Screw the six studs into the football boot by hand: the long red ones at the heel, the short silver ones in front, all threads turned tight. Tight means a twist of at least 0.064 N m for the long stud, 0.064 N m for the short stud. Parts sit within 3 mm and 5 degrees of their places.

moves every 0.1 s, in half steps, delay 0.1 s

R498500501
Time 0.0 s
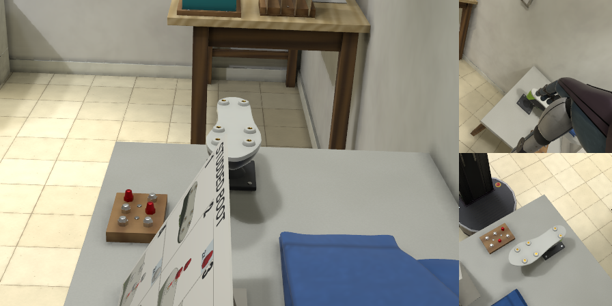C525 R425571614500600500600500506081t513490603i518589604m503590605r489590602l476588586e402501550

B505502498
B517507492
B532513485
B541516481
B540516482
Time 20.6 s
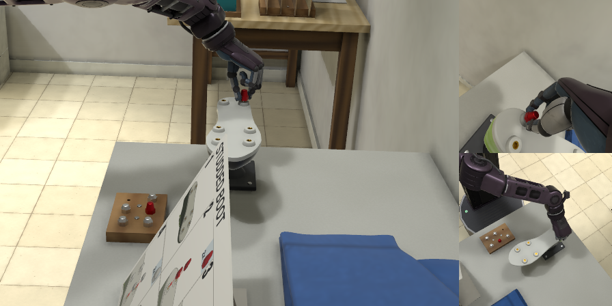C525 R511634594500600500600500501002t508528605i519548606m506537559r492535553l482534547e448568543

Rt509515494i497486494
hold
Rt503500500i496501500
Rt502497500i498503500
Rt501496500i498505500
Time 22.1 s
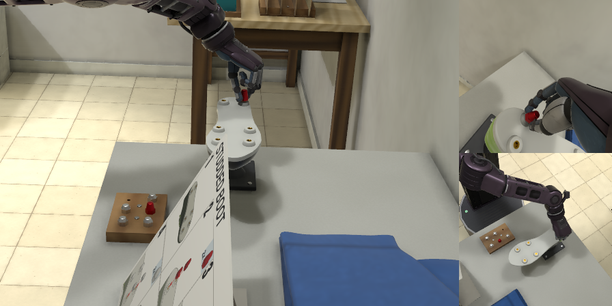C525 R511634594500600500600500501000t504531604i521546605m506537559r492535553l482534547e448568543

Rt512510497i496490495
Rt511512496
Rt510513495i497488494
Rt509514494i496487494
Rt509515494
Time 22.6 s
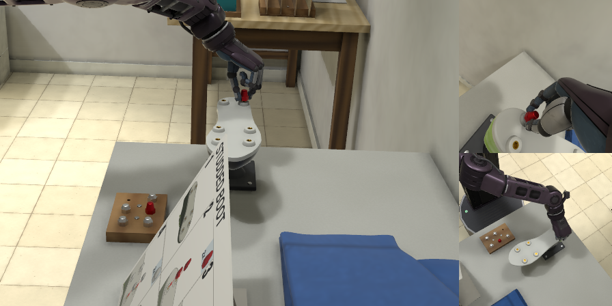C525 R511634594500600500600500501002t509528605i519549606m506537559r492535553l482534547e448568543

hold
Ri502485495
Rt500499499i500502500
Rt500495500i500504500
Rt499495500i500504500
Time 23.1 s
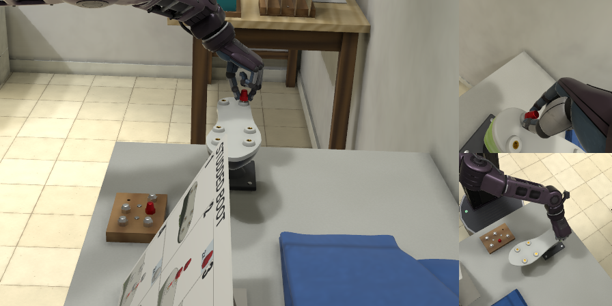C525 R511634594500600500600500501004t515527604i513551606m506537559r492535553l482534547e448568543

Rt495497500i503502500
Rt491501500i508500500
Rt488504500i511496500
Rt491506500i509494500
Rt498508499i503492499
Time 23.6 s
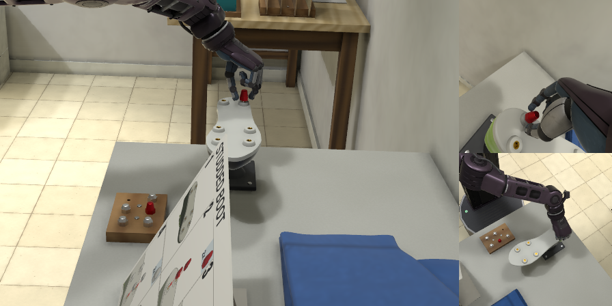C525 R511634594500600500600500501008t506524604i520553606m506537559r492535553l482534547e448568543

Rt506512498i496488497
Rt511514497i493486495
Rt512509499i494490497
hold
Rt511510498i496490496
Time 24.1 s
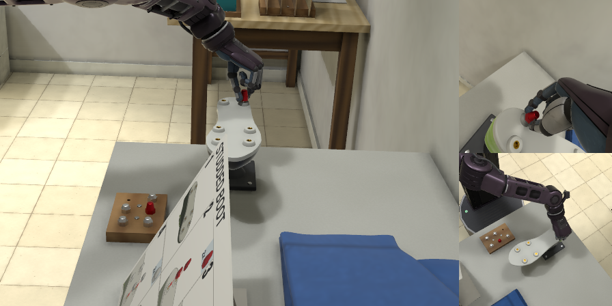C525 R511634594500600500600500501000t504531604i521546606m506537559r492535553l482534547e448568543

Rt511511496i497489495
Rt510513495i497488494
Ri497487494
Rt509515494
hold
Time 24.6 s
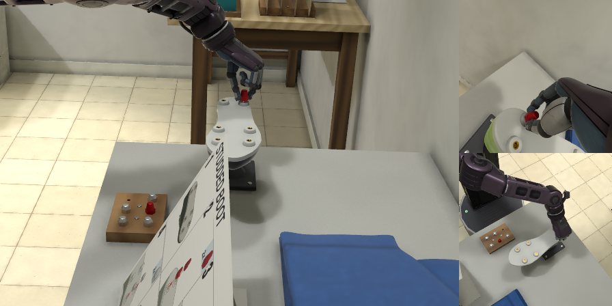C525 R511634594500600500600500501003t509528605i517549606m506537559r492535553l482534547e448568543

hold
Rt503499500i497501500
Rt502496500i497504500
Rt502495500i497505500
Rt499497500i501503500
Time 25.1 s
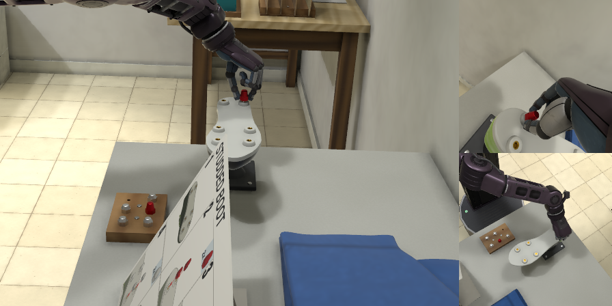C525 R511634594500600500600500501006t513526605i513552606m506537559r492535553l482534547e448568543

Rt493499500i506501500
Rt489503500i510497500
Rt489505500i511495500
Rt495507499i506493499
Rt503510499i499490498
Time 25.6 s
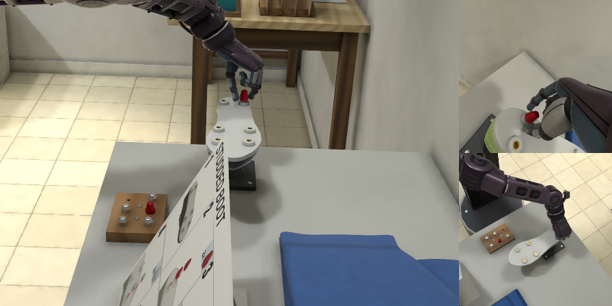C525 R511634594500600500600500501007t504525605i522552606m506537559r492535553l482534547e448568543

Rt509514498i493486496
Rt510514497i493486495
Rt512509498i495490496
Ri497490496
Rt512510497i497490496
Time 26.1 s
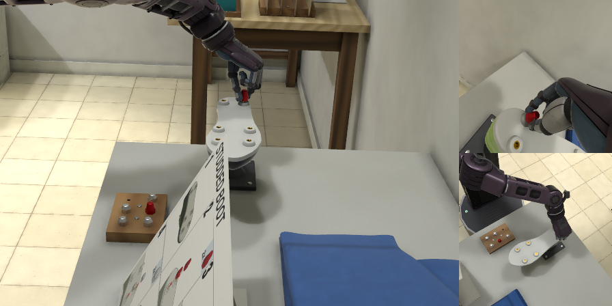C525 R511634594500600500600500501000t504530604i520547606m506537559r492535553l482534547e448568543

R498500501t511512496i497489495
Rt510513495i496488494
Rt509514495i497487494
Rt508515494
hold
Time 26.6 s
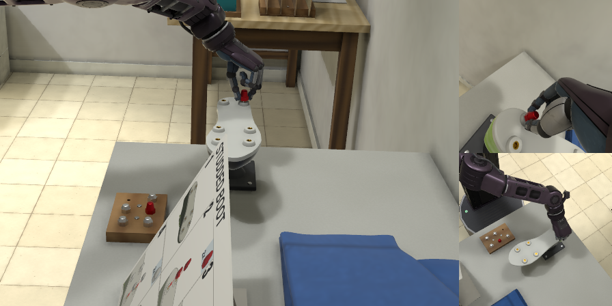C525 R511634594500600500600500501003t511527605i516549606m506537559r492535553l482534547e448568543

Rt506516494
Rt502498500i498502500
Rt501495500i497505500
Rt499495500i498505500
Rt495498500i503502500
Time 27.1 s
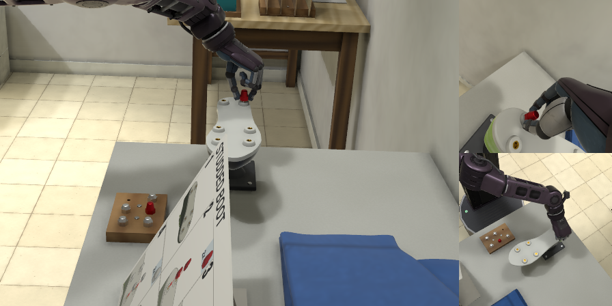C525 R511634594500600500600500501007t514525605i514552606m506537559r492535553l482534547e448568543

Rt490501500i509499500
Rt488505500i511495500
Rt492506500i508494500
Rt500509499i501492498
Rt508512498i495488496
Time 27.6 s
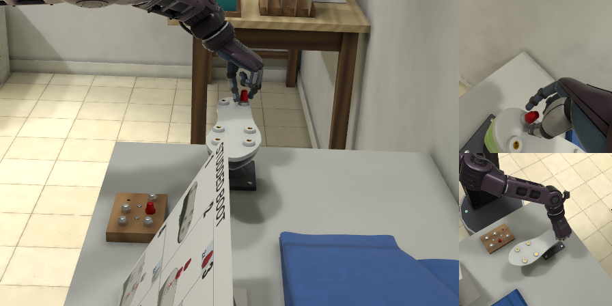C525 R511634594500600500600500501005t502526605i524551606m506537559r492535553l482534547e448568543

Rt511514497i493485495
Rt512509499i495490497
Rt512509498
hold
Rt511512496i497489495
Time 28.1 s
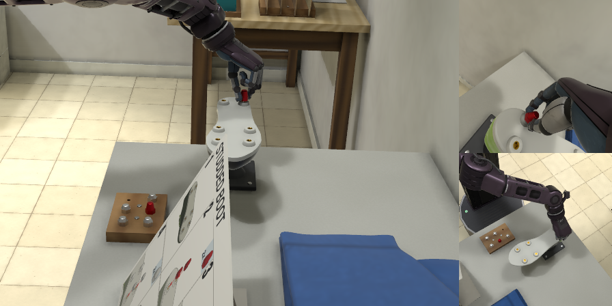C525 R511634594500600500600500501001t506529605i520547606m506537559r492535553l482534547e448568543

Rt510513495i497488494
Rt510514494i497487494
hold
Rt507515494
hold
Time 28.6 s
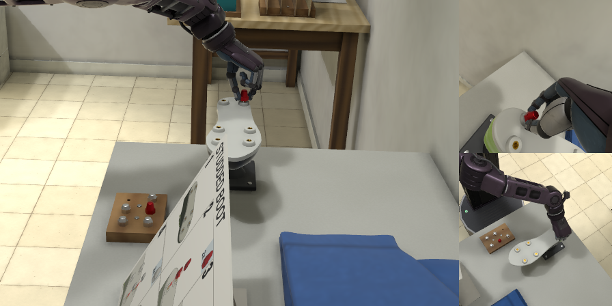C525 R511634594500600500600500501003t511527605i516549606m506537559r492535553l482534547e448568543

Rt502499500i497502500
Rt502496500i497505500
Rt502496500i497505500
Rt498497500i502503500
R498500501t492500500i507500500
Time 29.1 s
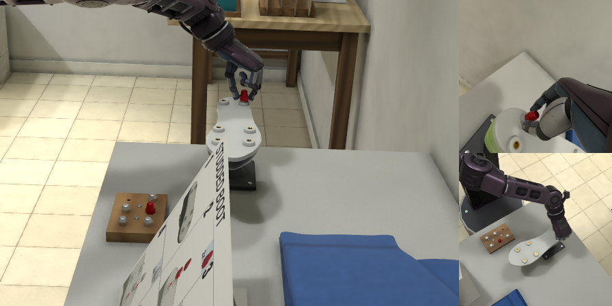C525 R511634594500600500600500501008t514524604i513554606m506537559r492535553l482534547e448568543

Rt488503500i510497500
Rt489505500i509495500
Rt496508499i504493499
Rt505511499i498489498
Rt511514498i494485496
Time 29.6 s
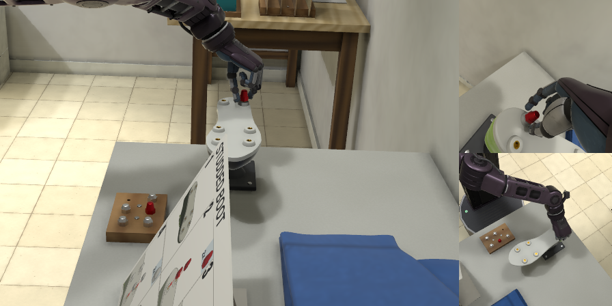C525 R511634594500600500600500501004t501527604i524550606m506537559r492535553l482534547e448568543

Rt513510499i495489497
Rt512509498i495490496
hold
Rt511511497
Rt510512495i496488494
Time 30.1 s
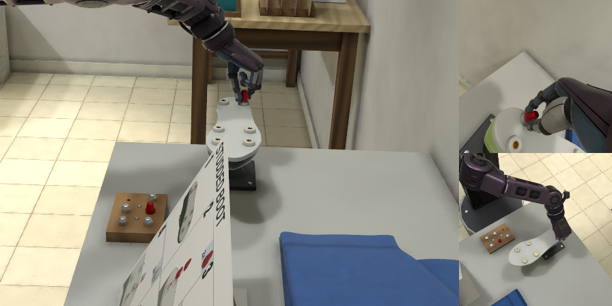C525 R511634594500600500600500501001t507529605i521547606m506537559r492535553l482534547e448568543

Rt510514495
Rt509514494i496487494
Rt508515494
hold
Rt502500500i499500500
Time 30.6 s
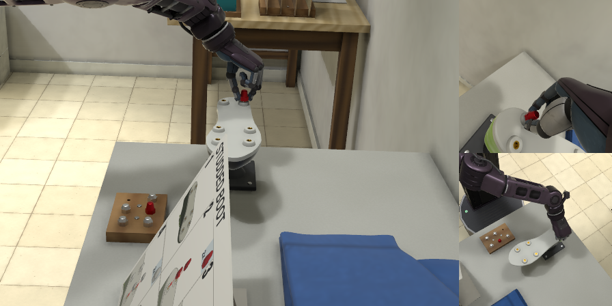C525 R511634594500600500600500501004t512527605i514550606m506537559r492535553l482534547e448568543

Rt501497500i500503500
Rt500495500i499505500
Rt499496500i501503500
Rt494498500i505501500
Rt489502500i509498500
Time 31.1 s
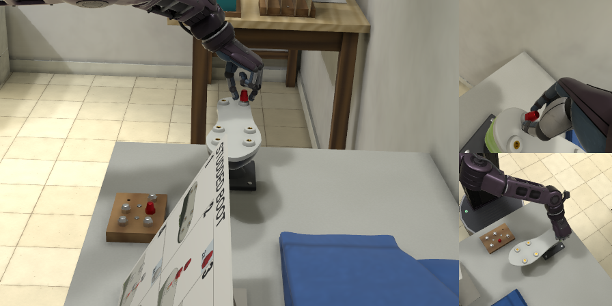C525 R511634594500600500600500501010t514523605i513554606m506537559r492535553l482534547e448568543

Rt488505500i511495500
Rt493507499i507494499
Rt501510499i500491498
Rt509513498i495487496
Rt511514497i493486495
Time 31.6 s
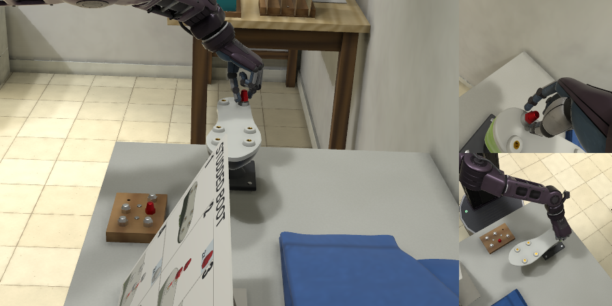C525 R511634594500600500600500501001t502529604i524548605m506537559r492535553l482534547e448568543

Rt512509499i495490497
Rt512509498
Ri497490496
Rt511512496i497489495
Rt510513495i496488494
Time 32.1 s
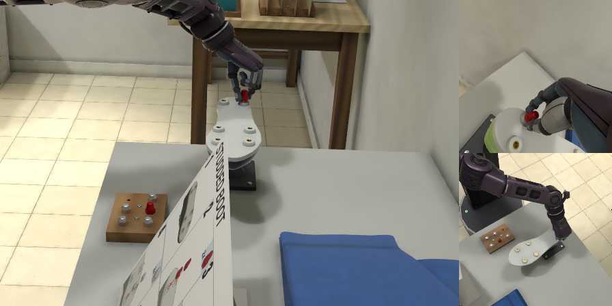C525 R511634594500600500600500501001t507529605i520548606m506537559r492535553l482534547e448568543

hold
Rt508515494i497486494
Rt507515494
Rt506516494i501485495
Rt501499499i500502500
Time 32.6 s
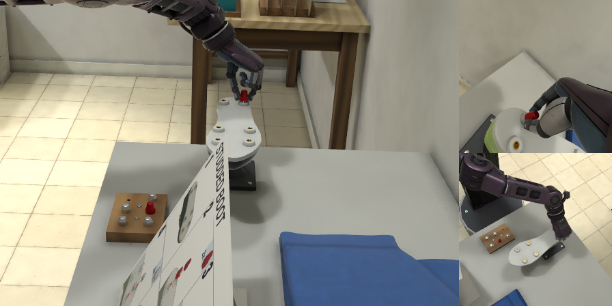C525 R511634594500600500600500501004t513527605i513550606m506537559r492535553l482534547e448568543

Rt500495500i499504500
Ri500504500
Rt496497500i503502500
Rt491501500i508500500
Rt488504500i511496500
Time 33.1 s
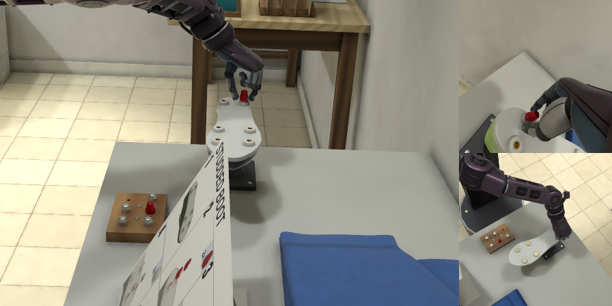C525 R511634594500600500600500501010t513523604i513554606m506537559r492535553l482534547e448568543

Rt491506500i509494500
Rt498508499i503492499
Rt506512498i496488497
Rt510514497i493486495
Rt512509499i495490497
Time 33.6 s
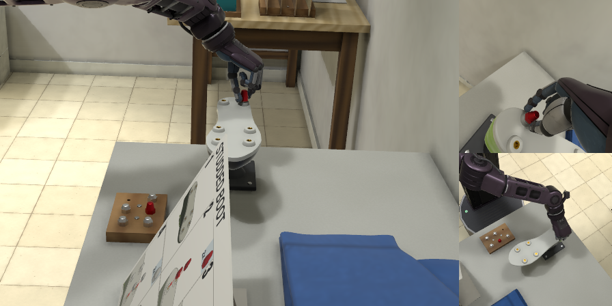C525 R511634594500600500600500501000t503530604i523546605m506537559r492535553l482534547e448568543

hold
Rt512509498i496490496
Rt511511497i496489495
Rt511512495i496488494
Ri496487494
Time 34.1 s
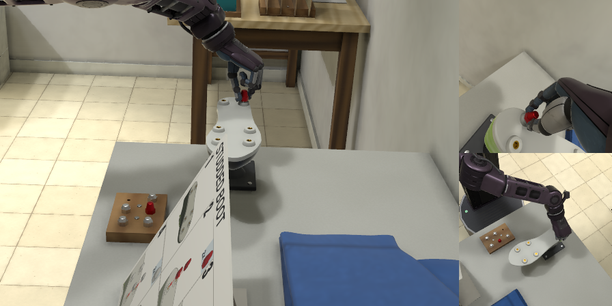C525 R511634594500600500600500501001t507529605i520548606m506537559r492535553l482534547e448568543

Rt510514494
hold
hold
Rt501500500i500501500
Rt500497500i499503500
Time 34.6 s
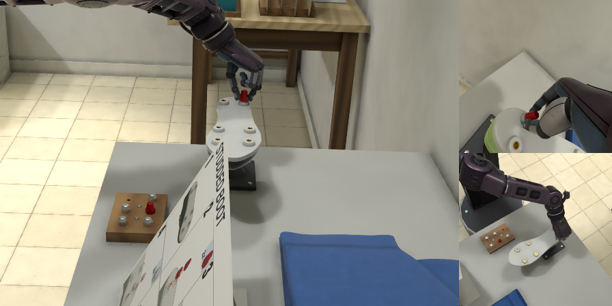C525 R511634594500600500600500501004t514527604i513550606m506537559r492535553l482534547e448568543

Rt500495500i499504500
R499500503t498496500i502503500
Rt493499500i506501500
Rt488503500i510497500
Rt488506500i510495500
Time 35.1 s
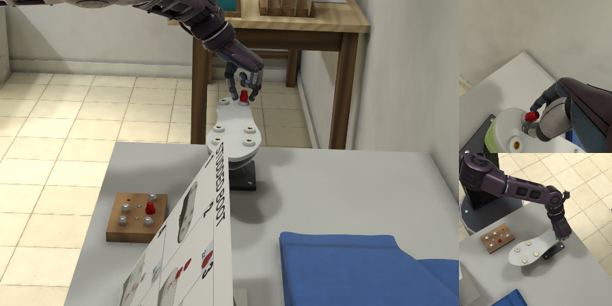C525 R511634594500600500600500501011t512523605i515555606m506537559r492535553l482534547e448568543

Rt494507499i505493499
Rt504510499i499490498
Rt510513498i494486496
Rt511513497i494486495
Rt512509498i496491496
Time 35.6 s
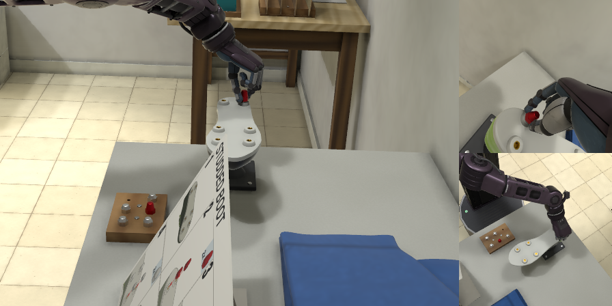C525 R511634594500600500600500501000t504531604i522546605m506537559r492535553l482534547e448568543

Ri496491496
Rt512510497i496490495
Ri496489495
Rt511513495
Ri496487495
